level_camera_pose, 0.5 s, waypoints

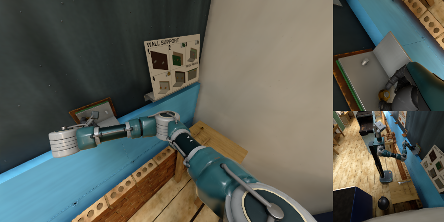R -372 387 382, -65 8 75, 40 88 26, 15, tips 15 26 124, 15 68 125, 6 43 74, -10 40 66, -22 39 60. Base. Head -32 40. Camera 1541, 0 65 76, 100 0 0
R407597345435508575540588526015t500500500i500500500m500500500r500500500l500500500 B500500500 E500500

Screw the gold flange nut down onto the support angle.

R407597345434508575537590523007t499502500i500490500
